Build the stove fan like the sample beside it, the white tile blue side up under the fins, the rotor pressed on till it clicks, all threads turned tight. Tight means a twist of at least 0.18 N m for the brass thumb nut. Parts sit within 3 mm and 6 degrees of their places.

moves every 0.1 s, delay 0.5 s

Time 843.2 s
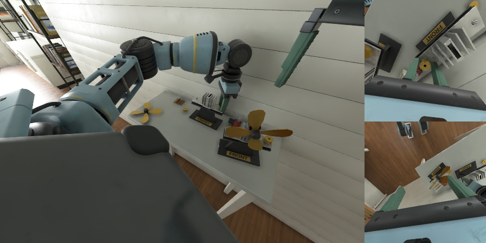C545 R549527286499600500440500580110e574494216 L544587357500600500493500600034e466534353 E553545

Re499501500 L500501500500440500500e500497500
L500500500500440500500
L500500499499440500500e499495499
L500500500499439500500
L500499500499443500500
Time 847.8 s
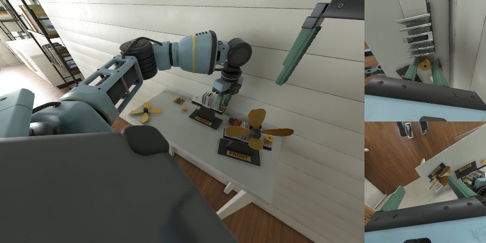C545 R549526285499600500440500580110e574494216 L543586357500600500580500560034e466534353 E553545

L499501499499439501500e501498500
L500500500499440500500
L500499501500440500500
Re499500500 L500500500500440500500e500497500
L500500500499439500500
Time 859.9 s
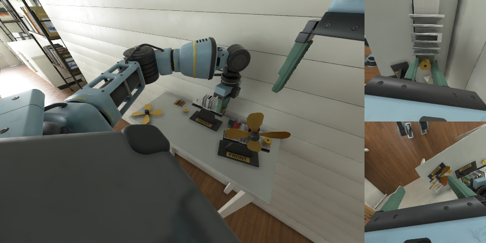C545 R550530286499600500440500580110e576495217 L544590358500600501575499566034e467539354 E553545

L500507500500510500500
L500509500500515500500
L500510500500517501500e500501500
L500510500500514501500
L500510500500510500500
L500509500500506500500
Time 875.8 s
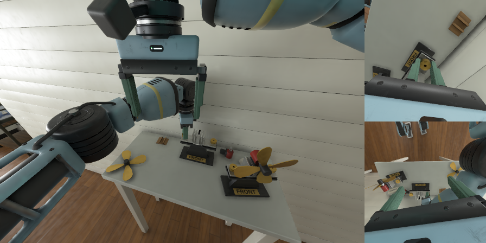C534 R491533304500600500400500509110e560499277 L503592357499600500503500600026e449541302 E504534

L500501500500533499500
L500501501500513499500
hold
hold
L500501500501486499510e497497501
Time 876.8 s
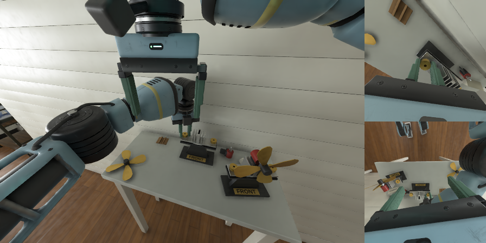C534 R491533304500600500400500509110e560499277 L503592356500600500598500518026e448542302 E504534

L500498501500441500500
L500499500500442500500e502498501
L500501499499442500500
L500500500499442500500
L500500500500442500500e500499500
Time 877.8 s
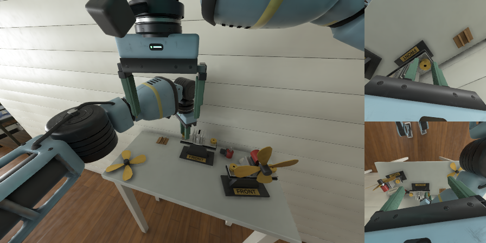C534 R491533304500600500400500509110e560499277 L503592356500600500460500592034e449541302 E504534

L500500500500441500500
L500500500500441500500e500498500
L500500500500442500500
L500500500500443500500
L500500500499442499500
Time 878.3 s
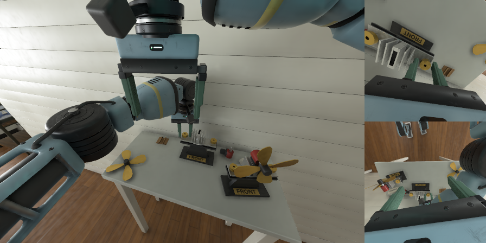C534 R491533304500600499400500509110e560499277 L503592357499600500400499505034e449541302 E504534

L500500500500442499500e498498501
L500500500500455500500
L500500500500478500500
hold
hold
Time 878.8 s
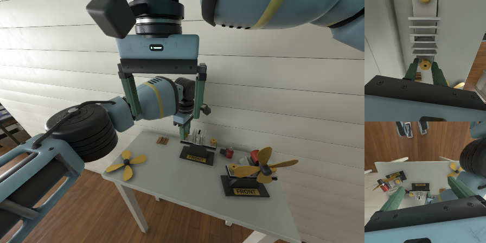C534 R491533304500600500400500509110e560499277 L503592357499600500458500409034e449541302 E504534

hold
L500500500500514500480
L500500500500529500500
L500500500500543500500
L500500500500552500500e502499500
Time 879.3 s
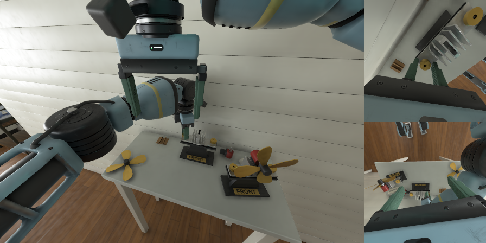C534 R491533304500600500400500509110e560499277 L503592357500600500519500402034e448540302 E504534

L500500500501556500500
L500500500501557500500
L500500500501559500500
L500500500501560500500e499498500
L500500500501560500500
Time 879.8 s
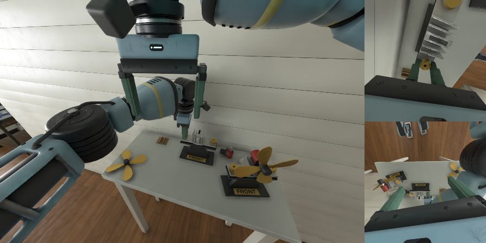C534 R491533304500600500400500509110e560499277 L503592356500600500472500404026e449541302 E504534

L500500500501560500500
L500500500501561499500
L500500500500561499500e499498500
L500500500500561500500
L500500500501560500500
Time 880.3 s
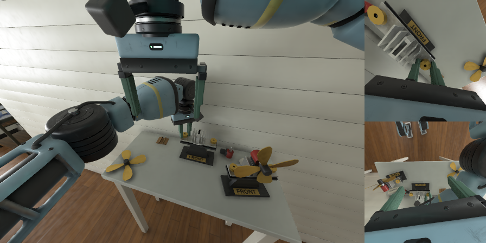C534 R491533304500600500400500509110e560499277 L503592356499600500402499480026e449541302 E504534

L500500500500559500500
L500500500500559500500
L500500500501558500500e499500501
L500500500501557500500
L500500500501557500500
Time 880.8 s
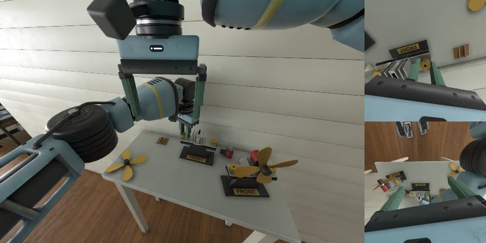C534 R491533304500600500400500509110e560499277 L503592357499600500431500572025e449541302 E504534

L500500500501558500500e498498500
L501500500501558500500
L501500500501558500500
L500500500500547499500
L500500500500525499500
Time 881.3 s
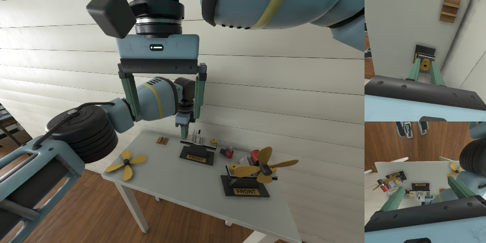C534 R491533304500600499400500509110e560499277 L503592356500600500530500595025e448542302 E504534

hold
hold
L500500500500486499510
L500500500500471499508e498498501
L500500500500457500500
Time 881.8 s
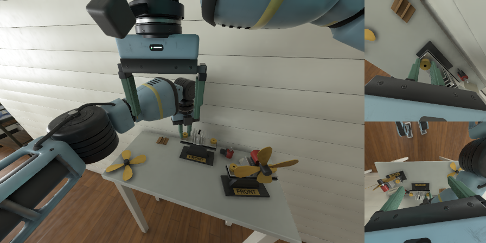C534 R491533304500600500400500509110e560499277 L503592356500600500598500521025e449542302 E504534

L500500501500448500500
L501501500500444500500e500499500
L500500500500442500500
L500499500500442500500
L500500500499443500500e501499499
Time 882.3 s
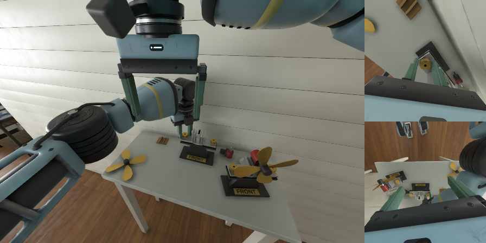C534 R491533304500600499400500509110e560499277 L503592356500600500589500545033e448542302 E504534

L500501500499443500500
L500500500500442500500
L500500500500441500500e500499500
L500500500500440500500
L500500500499440500500
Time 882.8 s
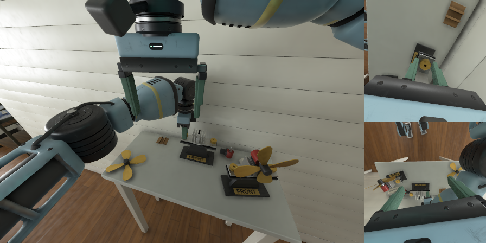C534 R491533304500600500400500509110e560499277 L503592356500600500506500600033e448541302 E504534

L500501499499440499500e500498501
L500500500500440499500
L499499500500440500500
L500501500499440500500
L500500500499441500500
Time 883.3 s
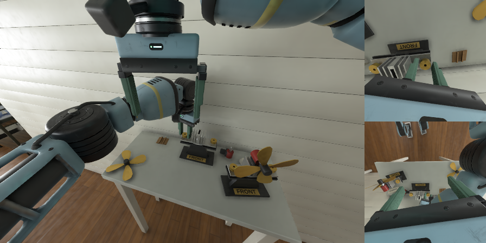C534 R491533304500600500400500509110e560499277 L503592357499600501421499561033e449541302 E504534

L500500500500442500500e499496500
L500500500500443500500
L500499500500443500500
L501500500499442500500
L500500500499451500500
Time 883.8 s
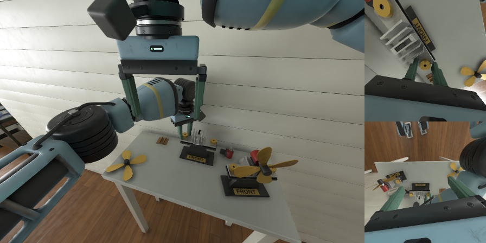C534 R491533304500600500400500509110e560499277 L503592357500600500410500456033e449542302 E504534

L500500500500473500500
hold
hold
L500500500500514500480e500497500
L500500500500529500500
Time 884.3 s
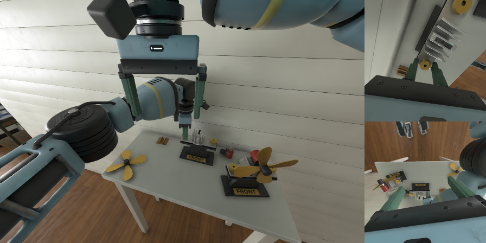C534 R491533304500600500400500509110e560499277 L503592357500600499505499400033e449541302 E504534

L500500500500543500500
L500500500500552500500
L500500500501556500500e498500500
L500500500501558500500
L500500500501559500500
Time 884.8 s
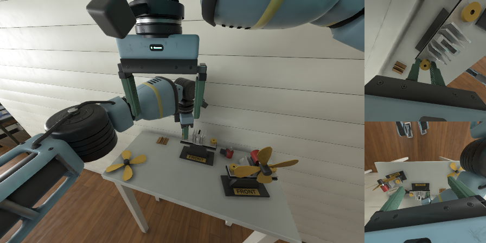C534 R491533304500600499400500509110e560499277 L503592356500600500506500400025e449540302 E504534

L500500500501560500500e498499500
L500500501501560500500
L500500501501560500500
L500500500501560499500
L500500500501561499500e497499501
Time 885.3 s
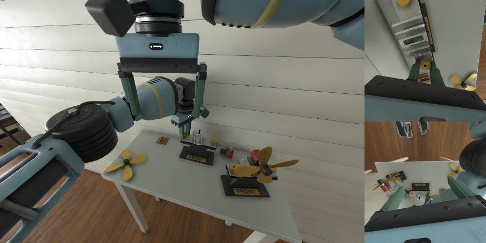C534 R491533304500600500400500509110e560499277 L503592356500600500427499431024e449541302 E504534

L500500500500561499500
L500500500500560500500
L500500500501559500500
L500500500501559499500e497498501
L500500500501558499500
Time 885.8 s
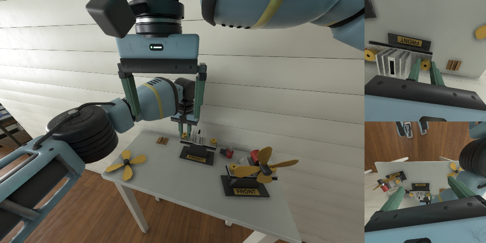C534 R491533304500600500400500509110e560499277 L503592356499600500410499545024e449542302 E504534

L500500500501558500500
L501500500501558500500
L501500500501558500500
L501500500501557500500e499498500
L500500500501557499500
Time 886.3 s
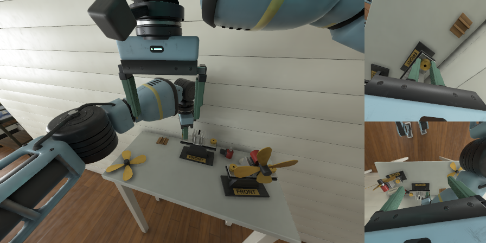C534 R491533304500600500400500509110e560499277 L503593357500600500499500600024e448542302 E504534

L500500500501547499500
L500500500500525499500
hold
hold
L501500500500486499510
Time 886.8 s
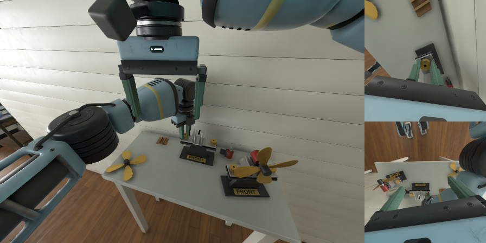C534 R491533304500600500400500509110e560499277 L503593356500600500581500559024e449542302 E504534

L501500500500471499500
L500500500500457499500e498497501
L499500501500448500500
L500500501500444500500
L501501500499443500500
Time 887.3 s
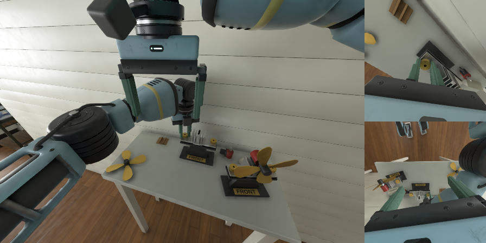C534 R491533304500600500400500509110e560499277 L503592356500600500598500519024e449542302 E504534

L500500500499442500500e500498499
L500500500500442500500
L499500500500443500500
L500500499499443500500
L500500500499442500500e501498499
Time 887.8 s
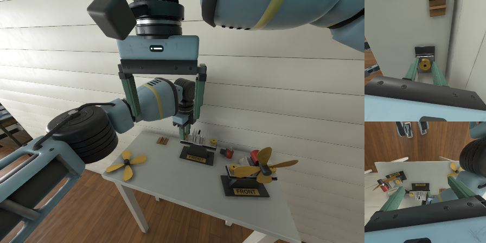C534 R491533304500600500400500509110e560499277 L503593357500600500547500589034e448542302 E504534

L500500500500440500500
L500500500500440500500
L500501500499440500500
L500500500499439500500e501497499
L500500500500439500500
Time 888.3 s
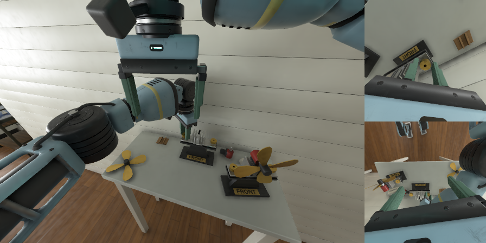C534 R491533304500600500400500509110e560499277 L503592357500600500454500589034e449542302 E504534

L500499500500440500500
L500500500499442499500
L500500500500442500500e499499500
L500500500500442500500
L500500500500443500500
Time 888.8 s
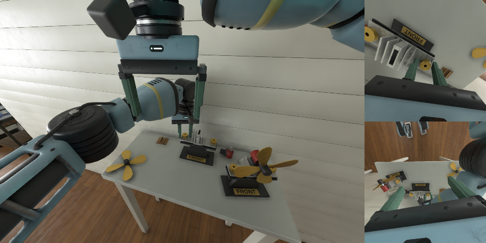C534 R491533304500600499400500509110e560499277 L503592357499600500401499487034e449541302 E504534

L500500500499443500500e501498499
L500500500499451500500
L500499500500473500500
hold
L500500500
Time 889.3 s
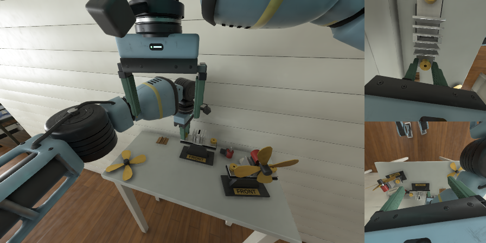C534 R491533304500600500400500509110e560499277 L503592356500600500464500407034e449541302 E504534

L500500500500500500500
hold
hold
L500500500500514500480
L500500500500529500500
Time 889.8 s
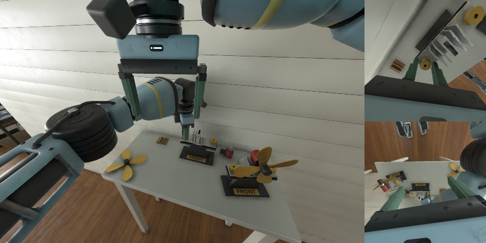C534 R491533304500600500400500509110e560499277 L503592356500600500519500402034e449541302 E504534

L500500500500543500500
L500500500500552500500e501500500
L500500500501556500500
L500500500501557500500
L500500500500559500500e501500500
L500500500500560500500
L500500500500560499500
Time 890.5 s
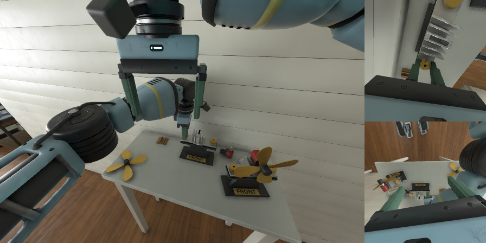C534 R491533304500600500400500509110e560499277 L503592356500600500472499404025e449541302 E504534

L500500500500560499500e499498500
L500500500501561499500
L500501500501561500500
L500501500500560500500
L500501500500560500500
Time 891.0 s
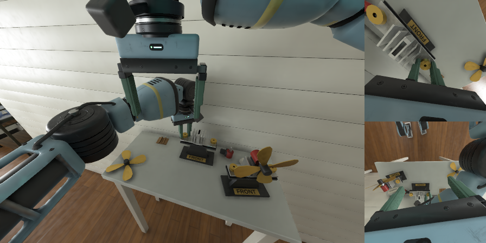C534 R491533304500600500400500509110e560499277 L503592356499600500402499480025e449541302 E504534

L500501500501560500500e499498501
L500501500501559500500
L500501500501558500500
L500501500501557500500
L500501500501557500500
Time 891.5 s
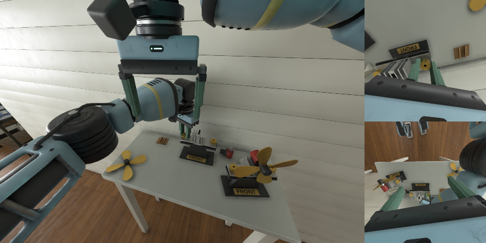C534 R491533304500600500400500509110e560499277 L503593357500600500438500579025e449542302 E504534

L500501500501558500500e499497500
L500501500501558500500
L500501500501558500500
L500501500501547500500
L500501500500524499500
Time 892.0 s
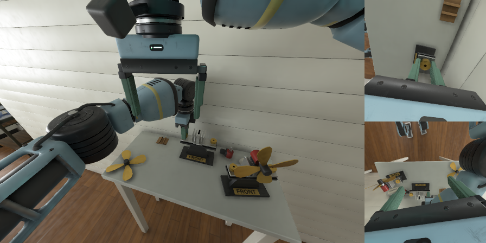C534 R491533304500600500400500509110e560499277 L503592356500600500540500592025e448542302 E504534

L500501500500507499500
hold
hold
L500500500500486500510
L500500500500471500509
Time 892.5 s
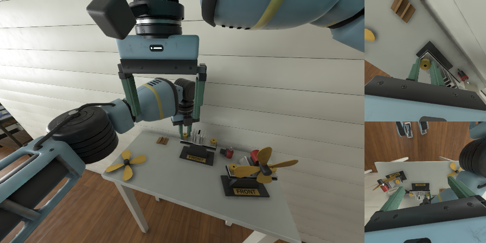C534 R491533304500600500400500509110e560499277 L503593356500600500598500521025e449542302 E504534

L500500500500457499500e498498501
L500500500500447499500
L500500501500443500500
L500500500499443500500
L500500500499443500500e501496499
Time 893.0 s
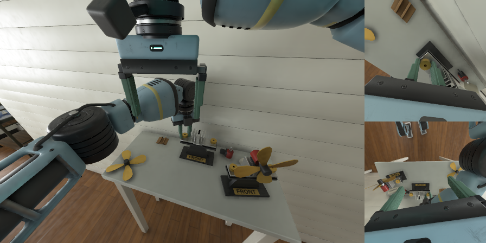C534 R491533304500600500400500509110e560499277 L503593356499600500595500532034e449542302 E504534

L500500500500442500500
L500499500500442500500
L500501500499443500500
L500500500499442500500
L501500499500440500500e500497500
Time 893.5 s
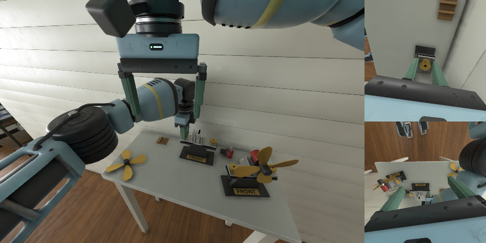C534 R491533304500600500400500509110e560499277 L503593356500600500527500596034e448542302 E504534

L500500500500440500500
L500500500500440500500
L500501500499439500500
L500500500499439499500e499497500
L500500500500441499500
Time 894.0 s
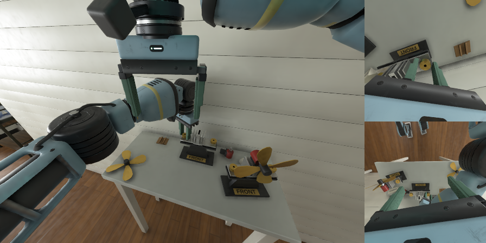C534 R491533304500600500400500509110e560499277 L503593356500600500428500569034e449542302 E504534

L499499500500442500500
L500500500499442500500
L500500500499442500500
L500501500500443500500e500497501
L500500500500443500500
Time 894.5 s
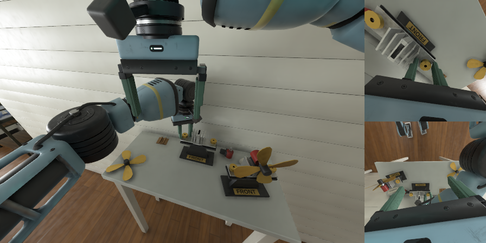C534 R491533304500600500400500509110e560499277 L503593357500600500406500466034e449542302 E504534

L500499500500451500500
L500500500500473500500
L500500500500491500500
hold
hold
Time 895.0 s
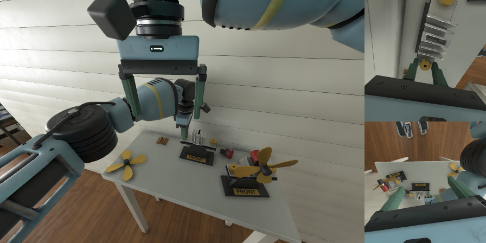C534 R491533304500600499400500509110e560499277 L503593357500600500484500401034e449541302 E504534

L500500500500514500480
L500500500500530500500
L500501500500543500500
L500501500500552500500e501500500
L500501500500556500500
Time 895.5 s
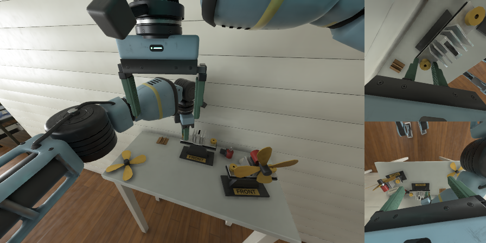C534 R491533304500600500400500509110e560499277 L503593357500600500520500402034e448541302 E504534

L500501500501558500500
L500501500501559500500e498499500
L500501500501560500500
L500501500501560500500
L500501500500560500500
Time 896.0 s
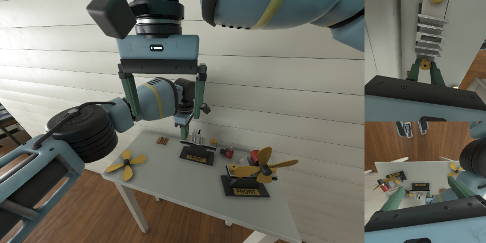C534 R491533304500600500400500509110e560499277 L503593357500600500462500407026e449541302 E504534

L500501500500561500500e499499499
L500501500500561500500
L500501500500560500500
L500501500501560500500
L500501500501560500500e498501501
